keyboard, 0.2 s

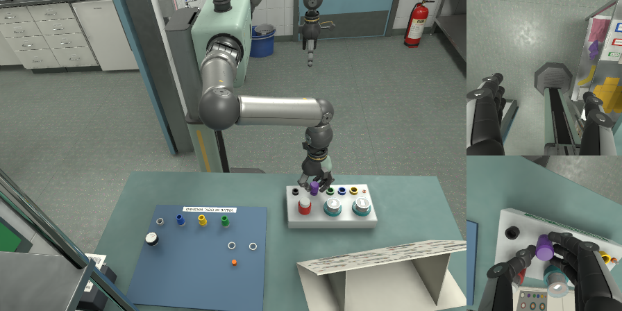R 174 854 668, 1 100 1, 95 -1 31, 24, tips 0 -21 145, 23 15 145, 0 21 147, -23 15 145. L 256 710 1289, 0 100 0, -14 0 -99, 126, tips 0 76 145, 23 -74 147, 0 -74 147, -23 -74 147. Base. Camera 945, -9 71 70, 99 12 0

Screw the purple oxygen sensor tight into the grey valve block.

R> e23 x15 thumb 0 3 -1 index 0 -2 0 middle 0 -2 -1 ring 0 -2 0
